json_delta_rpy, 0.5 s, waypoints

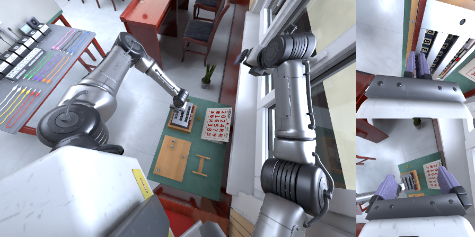R 633 205 517, 35 45 -82, 57 -80 -19, 94. L 378 362 132, -11 12 -99, 65 -74 -16, 8. Base. Head 57 68. Camera 191 48 876, 20 31 -93, 84 -54 0

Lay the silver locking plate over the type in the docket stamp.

{"right": {"position": {"x": 0.1, "y": 0.1, "z": 0.3}}, "left": {"position": {"x": 2.4, "y": -2.2, "z": -8.4}, "rotation": {"roll": 0.4, "pitch": -0.3, "yaw": 0.0}, "grip": 0.00}, "base": {"forward": -0.1, "left": -0.1, "turn_left": 0.0}}
